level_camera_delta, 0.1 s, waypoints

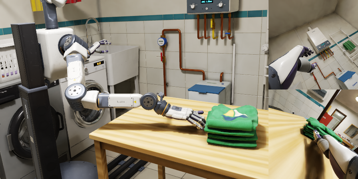R 214 518 1097, 43 90 -5, 85 -42 -33, 0, tips 55 104 74, 21 106 124, 4 100 125, -13 108 122, -32 99 105. L -224 303 2105, 78 41 47, -35 91 -21, 45, tips 15 -40 124, 21 -100 126, 4 -100 125, -13 -100 122, -28 -100 105. Base. Camera 1314, -2 28 96, 100 7 0

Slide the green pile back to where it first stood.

R512502498500501500500t500500500i500502499m500500500r501506497l500500500 L500499500500500500499t500500500i500500500m500501500r500501501 B500500500
